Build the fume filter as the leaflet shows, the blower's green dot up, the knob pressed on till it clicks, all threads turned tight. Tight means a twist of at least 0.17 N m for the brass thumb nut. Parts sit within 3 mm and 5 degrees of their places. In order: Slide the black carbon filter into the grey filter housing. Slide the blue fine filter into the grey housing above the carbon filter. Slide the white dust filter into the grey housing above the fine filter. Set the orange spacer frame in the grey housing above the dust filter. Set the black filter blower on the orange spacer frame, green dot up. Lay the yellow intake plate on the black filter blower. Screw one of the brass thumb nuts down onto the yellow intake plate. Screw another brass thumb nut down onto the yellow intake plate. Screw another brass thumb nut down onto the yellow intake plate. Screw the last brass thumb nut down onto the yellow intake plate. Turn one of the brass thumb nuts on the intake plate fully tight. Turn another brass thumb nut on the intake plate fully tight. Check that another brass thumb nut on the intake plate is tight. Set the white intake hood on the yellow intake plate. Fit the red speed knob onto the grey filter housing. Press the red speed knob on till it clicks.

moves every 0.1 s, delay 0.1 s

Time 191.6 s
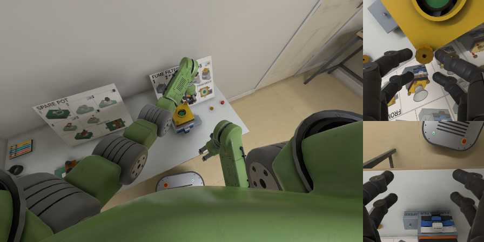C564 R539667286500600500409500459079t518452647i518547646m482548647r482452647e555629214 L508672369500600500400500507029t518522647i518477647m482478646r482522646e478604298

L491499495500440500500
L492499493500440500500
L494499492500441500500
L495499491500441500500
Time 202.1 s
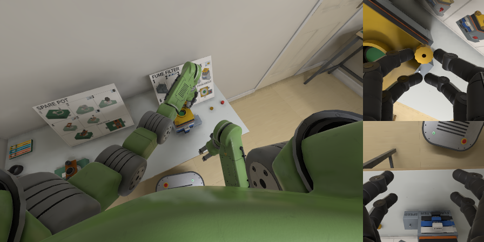C564 R539667286500600500409500459079t518452647i518547646m482548647r482452647e555629214 L512672362500600499543501590027t519521647i518478647m482490643r482510643e479606293

L499499507500440500500m500492502r500508502
L496499507500440500500m500495501r500505501
L495499507500440500500
L493499506501440500500
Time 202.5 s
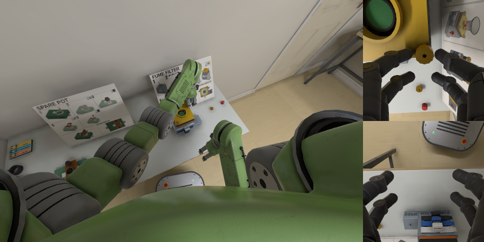C564 R539667286500600500409500459079t518452647i518547646m482548647r482452647e555629214 L512672366500600500459500591029t519522647i518477647m482480646r482521646e479604296

L492499504501440500500
L491499502500440500500
L490499501500440500500
L490499499500440500500
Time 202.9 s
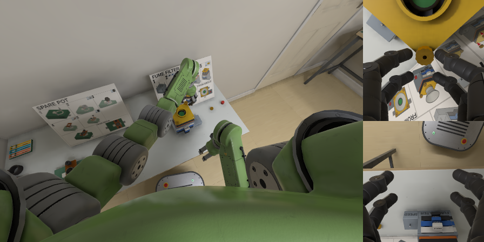C564 R539667286500600500409500459079t518452647i518547646m482548647r482452647e555629214 L509672368500600500404500528029t519522647i518477647m482478646r482522646e478604298

L490500496500440500500
L491499496500440500500
L492499494500440500500
L494499492500440500500
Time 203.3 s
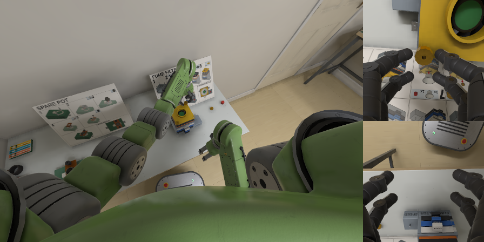C564 R539667286500600500409500459079t518452647i518547646m482548647r482452647e555629214 L506672368500600500417500445029t519522647i518477647m482478646r482522646e476607296

L495499490501441500500
L496499490500444500500
L498500493500464500500
hold
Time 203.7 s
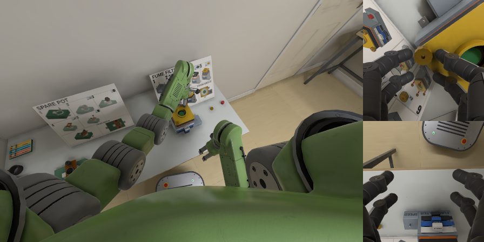C564 R539667286500600500409500459079t518452647i518547646m482548647r482452647e555629214 L504672364500600500486500401029t519522647i518477647m482478646r482522646e474612293

L500500499500498500500
hold
hold
L499499499500501500500t500496500i500504500m500502501r500498501
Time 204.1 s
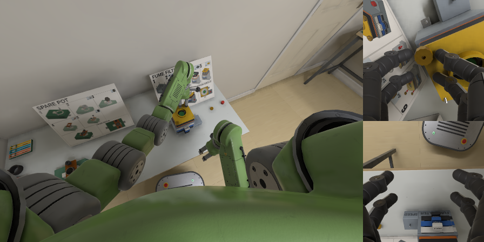C564 R539667286500600500409500459079t518452647i518547646m482548647r482452647e555629214 L504672364500600500499500400029t519522647i518477647m482478646r482522646e474612292

L498499499500502500500t500494500i500506500m500504501r500496501
L498499499500503500500t500494500i500506500m500505500r500495500
L499499499500503500500t500499500i500506500m500506500r500494500
L499500499500502500500t499498499i500503499m500503499r500497499
